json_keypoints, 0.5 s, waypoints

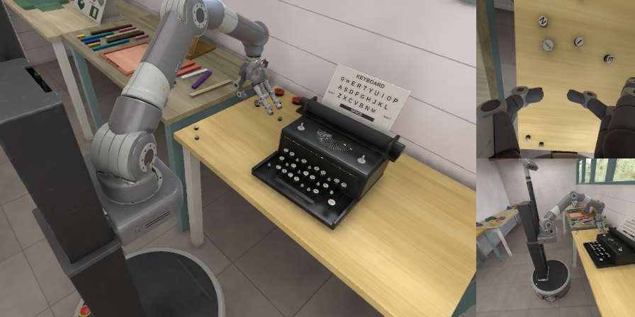R 708 225 65, 0 -3 -100, 12 -99 3, 40, tips 0 -33 158, 30 125 157, 0 30 160, -30 124 157. Base. Camera -136 -576 784, 52 53 -67, 74 -67 5
{"arm": {"points": [707.4, 229.1, 185.1, 704.0, 255.2, 64.2, 711.4, 195.3, 66.1], "thumb": [0.0, -33.3, 157.8], "index": [30.3, 124.6, 157.1], "middle": [0.0, 30.4, 160.0], "ring": [-30.3, 124.4, 157.2]}, "base": [0.0, 0.0, 0.000]}

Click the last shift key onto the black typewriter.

{"arm": {"points": [775.9, 252.4, 164.2, 784.1, 275.7, 42.9, 765.1, 218.5, 45.7], "thumb": [0.0, -32.6, 157.8], "index": [30.3, 124.7, 157.2], "middle": [0.0, 30.1, 160.0], "ring": [-30.3, 124.7, 156.9]}}
